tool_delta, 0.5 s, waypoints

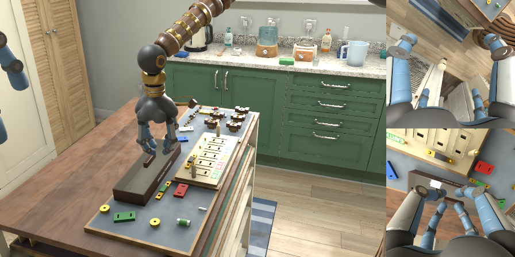R -116 549 928, 1 100 0, -70 1 -72, 36, tips 0 -28 179, 28 0 179, 0 28 179, -28 0 179. L -297 155 353, 0 100 0, 49 0 87, 195, tips 0 110 179, 110 0 179, 0 -110 179, -110 0 179. Base. Camera 664, -1 46 89, 100 2 0

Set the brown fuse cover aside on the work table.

R485529504500499538499t500500500i500500500m500500500r500500500 L499500500 B500500500
